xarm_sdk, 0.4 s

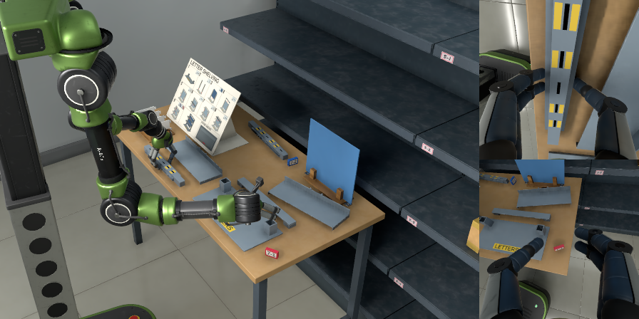R 550 -250 260, 69 32 -65, 42 -91 0, 46, tips 0 -32 145, 12 31 146, -12 31 146. L 418 450 20, -5 0 -100, 98 17 -5, 37, tips 0 28 145, 12 -27 147, -12 -27 147. Base. Camera -86 -1514 1421, 33 75 -57, 92 -40 0
right.set_servo_cartesian([550.1, -249.9, 260.2, 180.0, -49.7, 25.0])
right.set_gripper_position(311)
right.move_thumb(0.0, -32.3, 145.1)
right.move_index(11.5, 30.9, 146.5)
right.move_middle(-11.5, 30.9, 146.5)
left.set_servo_cartesian([418.2, 450.0, 19.6, -177.2, -0.3, 100.0])
left.set_gripper_position(250)
left.move_thumb(0.0, 27.6, 145.4)
left.move_index(11.5, -26.6, 146.6)
left.move_middle(-11.5, -26.6, 146.6)
base.move(0.0, 0.0, 0.0)

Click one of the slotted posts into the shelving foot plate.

right.set_servo_cartesian([550.1, -249.9, 260.1, 180.0, -49.7, 25.0])
right.set_gripper_position(314)
right.move_thumb(0.0, -32.6, 145.2)
right.move_index(11.5, 31.0, 146.5)
right.move_middle(-11.5, 31.0, 146.5)
left.set_servo_cartesian([418.2, 450.6, 25.8, -177.2, -0.3, 100.0])
left.set_gripper_position(129)
left.move_thumb(0.0, -2.2, 132.4)
left.move_index(11.5, -2.1, 138.4)
left.move_middle(-11.5, -2.0, 138.4)
